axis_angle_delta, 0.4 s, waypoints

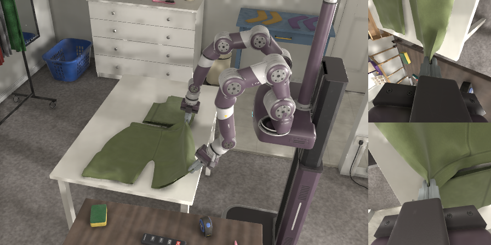R 485 -148 94, 12 0 -99, 99 0 12, 4. L 376 270 137, 61 12 -78, -79 17 -59, 4. Base. Camera 195 1456 1264, 15 -79 -59, -98 -21 3

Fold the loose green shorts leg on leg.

right position: 1.8 0.0 2.5; rotation: 0.11 0.99 -0.09 2.5; gripper: 0.2
left position: 3.2 0.1 4.2; rotation: 0.38 0.88 0.29 0.7; gripper: 0.0
base: 0.0 0.0 0.0
